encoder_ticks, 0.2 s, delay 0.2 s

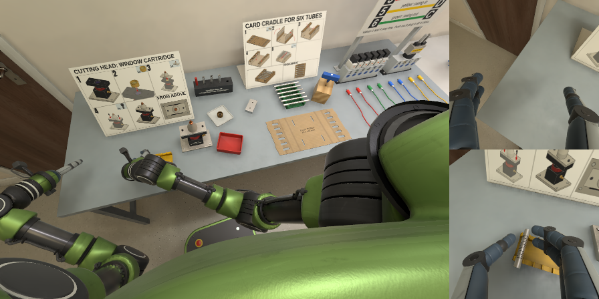R joints -52 10 98 6 -56 108, 504 208 60, 73 6 -68, 21 -97 14, 25, tips 0 -22 145, 12 20 147, -12 20 147. L joints 47 3 120 54 -101 72, 493 471 122, 60 21 -77, 35 -94 2, 126, tips 0 75 145, 12 -74 147, -12 -74 147. Torso joints 619. Base. Camera 93 -18 755, 43 -15 -89, -32 -95 0
1461,2166,3166,2113,1405,3275,25,0,-22,145,12,20,147,-12,20,147,2579,2087,3409,2668,901,2862,126,0,75,145,12,-74,147,-12,-74,147,619,0,0,2048

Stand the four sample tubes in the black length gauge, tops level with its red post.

1460,2163,3160,2113,1414,3275,20,0,-19,145,12,18,146,-12,18,146,2579,2087,3410,2668,901,2862,126,0,75,145,12,-74,147,-12,-74,147,619,0,0,2048
